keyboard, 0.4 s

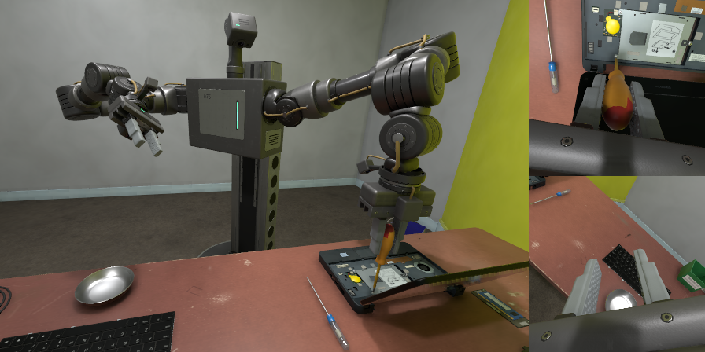R -244 114 514, 54 46 -71, -43 -57 -70, 36. L 239 259 393, 0 100 1, 99 -1 11, 25. Camera 389, 2 32 95, 100 -5 0

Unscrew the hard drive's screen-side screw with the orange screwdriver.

L> q2 x25
